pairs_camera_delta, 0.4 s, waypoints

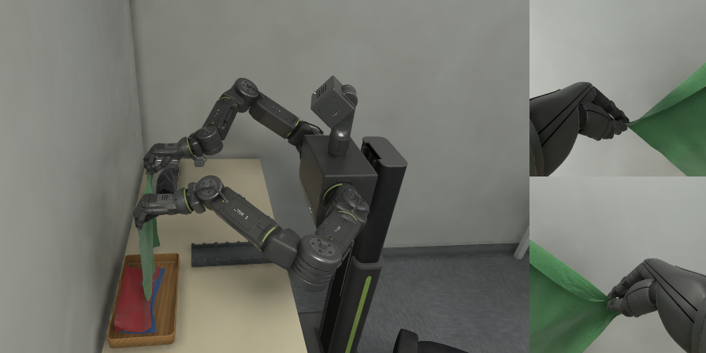R -343 -17 1201, -60 73 34, -79 -45 -42, 0, tips 12 34 105, 18 45 106, 2 44 106, -11 38 103, -23 40 92. L -310 110 1001, -61 69 40, 79 45 42, 0, tips 12 -38 104, 19 -42 105, 3 -36 104, -11 -38 102, -24 -40 91. Base. Camera 1069, 7 -85 -52

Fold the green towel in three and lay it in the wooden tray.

R: position x=-4 y=+15 z=+6 rotation rx=+0.3 ry=+0.3 rz=-0.4 thumb thumb_x=+5 thumb_y=+31 thumb_z=-16 index index_x=-2 index_y=-19 index_z=-8 middle middle_x=+2 middle_y=-8 middle_z=-4 ring ring_x=+0 ring_y=+0 ring_z=+0 little little_x=+0 little_y=+0 little_z=+0 | L: position x=-3 y=+10 z=+4 rotation rx=+0.3 ry=+0.3 rz=-0.4 thumb thumb_x=+4 thumb_y=-24 thumb_z=-12 index index_x=-4 index_y=+17 index_z=-8 middle middle_x=+1 middle_y=+2 middle_z=-2 ring ring_x=+0 ring_y=+0 ring_z=+0 little little_x=+0 little_y=+0 little_z=+0 | base forward=+0 left=+0 turn_left=+0.0
